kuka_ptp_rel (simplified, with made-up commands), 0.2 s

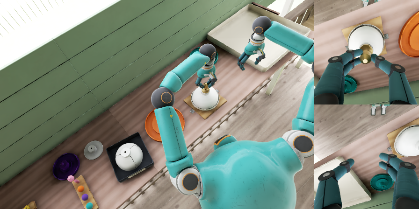R joints 120 70 -79 84 114 -106 -47, 476 -256 1203, 1 0 -100, 0 100 0, 59, tips 0 -39 146, 12 38 147, -12 37 147. L joints 133 33 -96 72 -53 88 156, 470 -21 1148, 0 0 -100, -8 100 0, 17, tips 0 17 145, 12 -17 146, -12 -18 146. Torso joints 474. Base. Camera -166 259 2051, 56 0 -83, -24 -96 -16

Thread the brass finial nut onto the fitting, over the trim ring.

R: PTP_REL {A1 0.03, A2 0.19, A3 0.04, A4 0.25, A5 0.05, A6 0.01, A7 0.09}
R: GRIP(59.5)
L: PTP_REL {A1 -0.45, A2 0.20, A3 -0.24, A4 1.39, A5 -0.40, A6 -1.14, A7 0.69}
L: GRIP(2.5)
